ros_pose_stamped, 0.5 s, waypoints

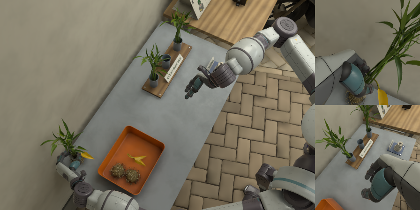R 699 -3 263, 28 61 -74, 34 -79 -52, 32, tips 21 32 153, 30 84 154, 6 84 155. L 1014 543 116, 41 -77 -48, -88 -47 0, 27, tips 21 -31 153, 34 -75 156, 9 -80 155. Base. Camera 426 689 1598, 24 -37 -90, -82 -57 2
right_pose: {position: {x: 0.6990, y: -0.0033, z: 0.2629}, orientation: {x: -0.925, y: -0.120, z: -0.193, w: 0.305}}
right_gripper: {position: 0.0321}
right_thumb: {thumb_x: 0.0215, thumb_y: 0.0318, thumb_z: 0.1533}
right_index: {index_x: 0.0296, index_y: 0.0842, index_z: 0.1543}
right_middle: {middle_x: 0.0058, middle_y: 0.0844, middle_z: 0.1545}
left_pose: {position: {x: 1.0143, y: 0.5427, z: 0.1165}, orientation: {x: 0.740, y: -0.442, z: 0.436, w: 0.261}}
left_gripper: {position: 0.0266}
left_thumb: {thumb_x: 0.0215, thumb_y: -0.0305, thumb_z: 0.1535}
left_index: {index_x: 0.0337, index_y: -0.0748, index_z: 0.1555}
left_middle: {middle_x: 0.0093, middle_y: -0.0803, middle_z: 0.1548}
base: {forward: 0.0000, left: 0.0000, turn_left: 0.000}

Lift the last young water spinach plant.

right_pose: {position: {x: 0.7052, y: 0.0160, z: 0.2668}, orientation: {x: -0.923, y: -0.094, z: -0.194, w: 0.317}}
right_gripper: {position: 0.0320}
right_thumb: {thumb_x: 0.0216, thumb_y: 0.0312, thumb_z: 0.1526}
right_index: {index_x: 0.0296, index_y: 0.0843, index_z: 0.1541}
right_middle: {middle_x: 0.0051, middle_y: 0.0842, middle_z: 0.1543}
left_pose: {position: {x: 1.0080, y: 0.5401, z: 0.1470}, orientation: {x: 0.742, y: -0.434, z: 0.440, w: 0.260}}
left_gripper: {position: 0.0056}
left_thumb: {thumb_x: 0.0246, thumb_y: -0.0660, thumb_z: 0.1423}
left_index: {index_x: 0.0313, index_y: -0.0583, index_z: 0.1482}
left_middle: {middle_x: 0.0081, middle_y: -0.0632, middle_z: 0.1476}
base: {forward: 0.0000, left: -0.0001, turn_left: 0.000}
